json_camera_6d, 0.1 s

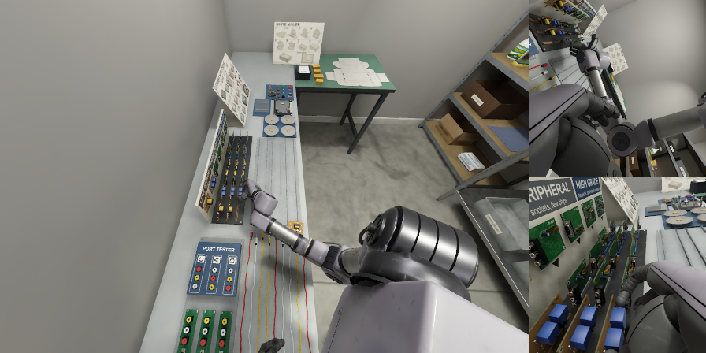R -121 76 863, -68 33 66, 14 -82 56, 32, tips 15 14 110, 24 78 111, 5 44 64, -12 42 57, -28 39 52. L 51 448 390, 92 -39 -1, 28 69 -67, 96, tips 15 12 123, 26 -105 124, 5 -106 125, -16 -106 122, -40 -102 103. Base. Head -57 57. Camera 805, 0 -54 -84
{"right": {"position": [-0.121, 0.076, 0.863], "rotation": [-0.724, -0.468, -0.507, 0.140, -0.819, 0.557], "gripper": 0.032, "thumb": [0.015, 0.014, 0.110], "index": [0.024, 0.078, 0.111], "middle": [0.005, 0.044, 0.064], "ring": [-0.012, 0.042, 0.057], "little": [-0.028, 0.039, 0.052]}, "left": {"position": [0.051, 0.448, 0.390], "rotation": [-0.267, -0.612, -0.744, 0.281, 0.689, -0.668], "gripper": 0.096, "thumb": [0.015, 0.012, 0.123], "index": [0.026, -0.105, 0.124], "middle": [0.005, -0.106, 0.125], "ring": [-0.016, -0.106, 0.122], "little": [-0.040, -0.102, 0.103]}, "base": [0.000, 0.000, 0.000], "head": [-0.999, 0.999]}

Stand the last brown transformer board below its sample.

{"right": {"position": [-0.117, 0.075, 0.861], "rotation": [-0.723, -0.473, -0.503, 0.144, -0.816, 0.560], "gripper": 0.033, "thumb": [0.015, 0.015, 0.109], "index": [0.023, 0.079, 0.111], "middle": [0.005, 0.044, 0.070], "ring": [-0.012, 0.040, 0.063], "little": [-0.028, 0.038, 0.058]}, "left": {"position": [0.051, 0.448, 0.390], "rotation": [-0.267, -0.612, -0.744, 0.281, 0.689, -0.668], "gripper": 0.096, "thumb": [0.015, 0.012, 0.123], "index": [0.026, -0.105, 0.124], "middle": [0.005, -0.106, 0.125], "ring": [-0.016, -0.106, 0.122], "little": [-0.040, -0.102, 0.103]}, "base": [0.000, 0.000, 0.000], "head": [-0.999, 0.999]}
